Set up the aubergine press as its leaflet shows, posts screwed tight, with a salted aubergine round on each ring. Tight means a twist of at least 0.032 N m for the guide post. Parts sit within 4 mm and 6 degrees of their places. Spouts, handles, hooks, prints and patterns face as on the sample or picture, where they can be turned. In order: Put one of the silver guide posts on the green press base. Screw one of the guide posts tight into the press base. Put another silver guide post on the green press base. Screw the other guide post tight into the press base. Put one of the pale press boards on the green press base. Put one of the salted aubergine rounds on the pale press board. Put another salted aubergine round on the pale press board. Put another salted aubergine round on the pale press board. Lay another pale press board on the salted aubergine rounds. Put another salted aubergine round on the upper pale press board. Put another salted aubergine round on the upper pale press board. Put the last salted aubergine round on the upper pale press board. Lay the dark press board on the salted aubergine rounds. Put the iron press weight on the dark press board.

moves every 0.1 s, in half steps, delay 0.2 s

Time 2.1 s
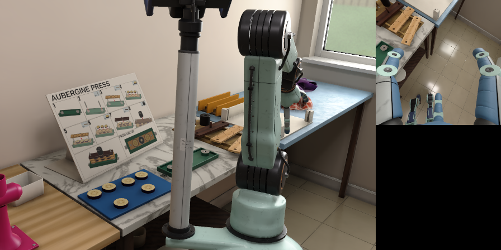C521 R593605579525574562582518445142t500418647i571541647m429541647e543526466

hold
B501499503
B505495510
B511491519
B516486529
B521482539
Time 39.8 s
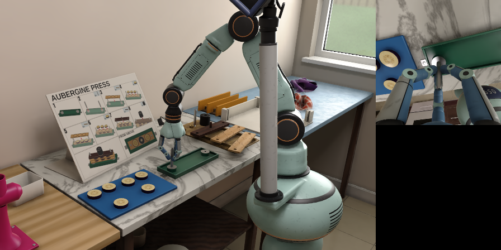C521 R493664596500600500600500510008t500489646i511507646m489506646e549535588

hold
Rt500499500i501501500
hold
R500500500500492500500
R500500500500454500500
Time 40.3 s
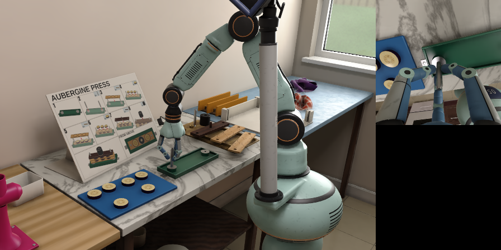C521 R493663596500600501600500510014t500486645i514508645m487507646e550535588

R500500500500412500500
R500500500500394500500
R500500500500390500500
R500500500500392500500
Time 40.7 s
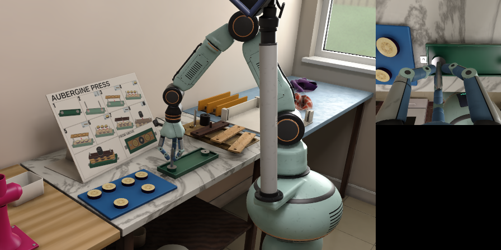C521 R493663596500600501590499543015t500486645i514508646m487507646e550535588

R500500500500390500500
R500500500500392500500
R500500500499390498500
R500500500499390498500
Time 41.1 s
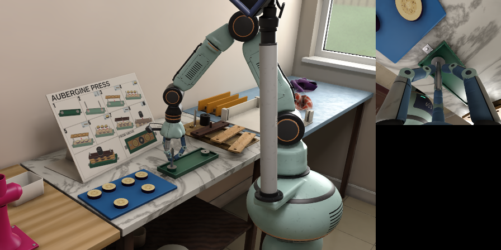C521 R493663596500600501529499596015t500486645i514508646m487507646e550535587

R500500500500390500500t500499500m499501500
R500500500498390501500t500498501i501500501m499501501
R500500500500392500500
R500500500500390500500t500498501m499501501
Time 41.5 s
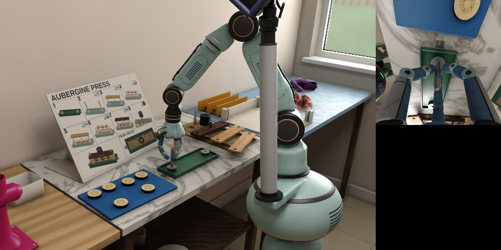C521 R493664596500600501448499585015t500485645i514508646m487507645e550535587

R500500500500390500500m499501500
R500500500500390500500
R500500500500390500500t500499500
R500500500500392500500i501501500
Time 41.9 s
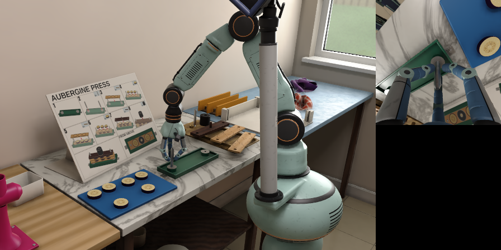C521 R493664596500600501402500519018t500483646i515508647m485508646e550535588

R500500500500390500500
R500500500500390500500
R500500500502390499500
R500500500502390499500
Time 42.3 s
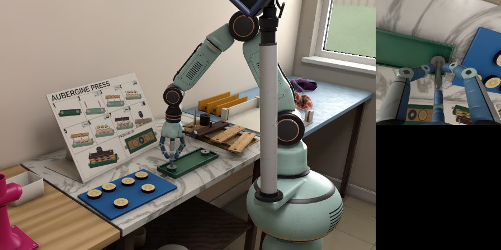C521 R493664596500600500420500440020t500482646i516509647m485509646e550535588

R500500500500392500500
R500500500500390500500
R500500500500390500500
R500500500500390500500
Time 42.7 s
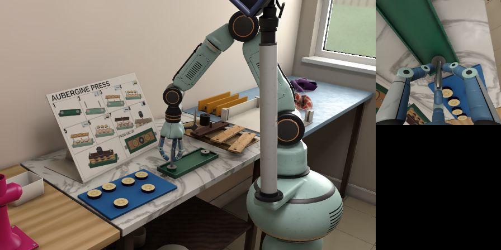C521 R493664596500600501491501400020t500482646i516509647m485509646e550535588

R500500500500390500500t500504500i496497500m504498500
R500500500500390500500
R500500500500398500500t500504500i495497500
R500500500500436500500t500504500i495497500m504498500
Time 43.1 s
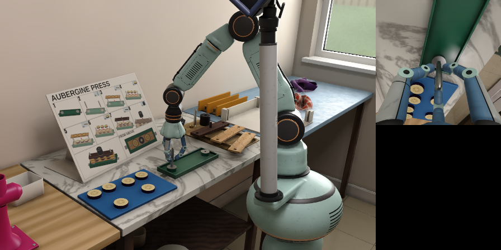C521 R493664596500600501568501427019t500483646i515509647m485509646e550535588

R500500500500486500500t500501499i497499498m502499499
R500500500500540500500t500505498i492495495m507496496
R500500500500582500500t500509495i486492491m513492492
R500500500500600500500t500510495i485492491m513492492
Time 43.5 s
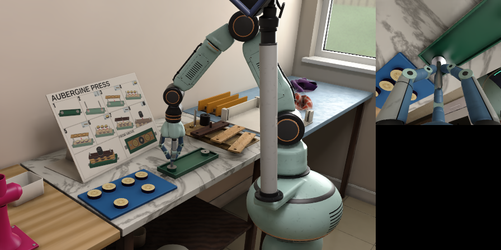C521 R493663596500600501594500466010t500488646i512507647m489507647e550535588

R500500500500600500500t500511494i484491490m514491491
R498498501500600500500t500512493i482491488m516491489
R500498500500602500500i481490488m517491489
R499498498500602500500t500512493
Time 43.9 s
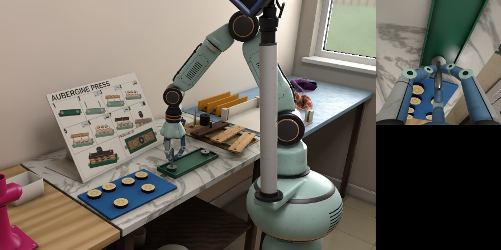C521 R493664596500600501551500414007t500489645i511506646m490506645e550535588

R499498498500602500500
R499498498500600500500
R499498498500600500500
R499498498500602500500
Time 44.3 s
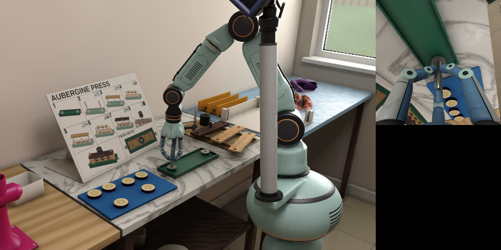C521 R493664596500600500476501403007t500489645i511505646m491505645e550535588

R499498498500602500500
R497498500500600500500
R497498500500600500500
R499498498500602500500
